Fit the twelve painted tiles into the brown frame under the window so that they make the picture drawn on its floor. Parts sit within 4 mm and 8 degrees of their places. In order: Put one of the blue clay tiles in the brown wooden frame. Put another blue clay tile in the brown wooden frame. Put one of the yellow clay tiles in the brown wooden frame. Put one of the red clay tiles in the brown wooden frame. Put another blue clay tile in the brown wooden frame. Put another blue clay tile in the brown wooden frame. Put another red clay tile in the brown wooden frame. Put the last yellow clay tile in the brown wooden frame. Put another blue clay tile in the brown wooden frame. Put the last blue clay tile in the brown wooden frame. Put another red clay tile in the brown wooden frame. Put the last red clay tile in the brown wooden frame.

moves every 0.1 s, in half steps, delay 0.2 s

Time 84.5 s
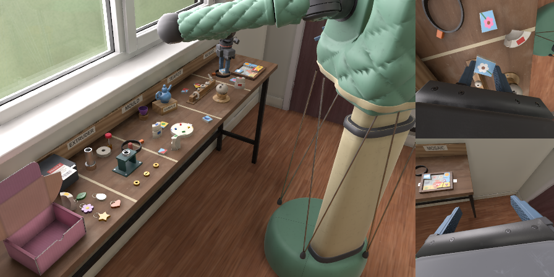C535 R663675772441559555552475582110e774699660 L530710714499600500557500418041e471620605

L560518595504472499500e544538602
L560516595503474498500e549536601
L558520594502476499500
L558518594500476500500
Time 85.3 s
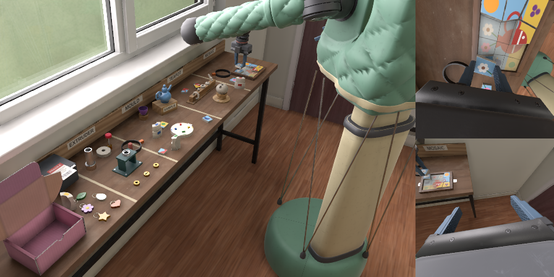C535 R663675772441559555552475582110e774699659 L555720755501600500583499444041e491635645

L527510542498492501500
L515504524500496500500
L507500510
L501498502
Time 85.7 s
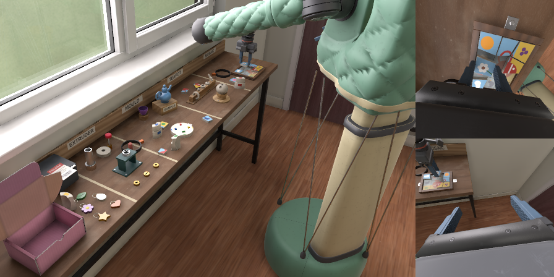C535 R663675772440559555552476582110e774699659 L563723767500600499587500451041e502639659

hold
hold
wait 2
L498498497
L496498495
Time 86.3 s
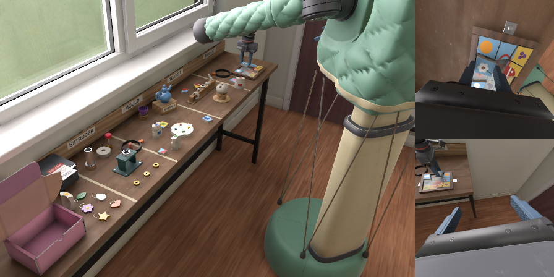C535 R663675772441559555552475582110e774699659 L563723768500600499587500451041e503639660

hold
hold
hold
L499500498498498501500
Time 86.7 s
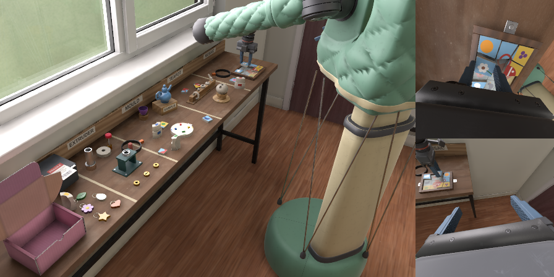C535 R663675772441559555552475582110e774699659 L563723768500600499587500451041e503639660

L499504498
L499508498
L498510497
L498512497
L499512498
